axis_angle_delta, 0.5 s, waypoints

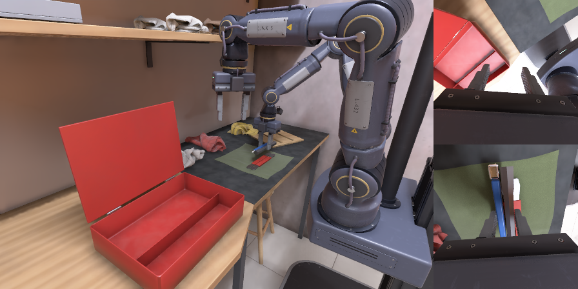R 433 -119 60, 0 0 -100, -99 13 0, 32. L 399 250 283, 1 0 -100, -71 -71 -1, 60. Base. Camera 57 845 471, 51 -77 -38, -83 -56 2

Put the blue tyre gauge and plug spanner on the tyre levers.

right position: -1.2 4.5 -1.6; rotation: 0.10 0.05 0.99 3.2; gripper: 2.9
left position: 0.0 0.0 0.0
base: 0.0 0.0 0.0
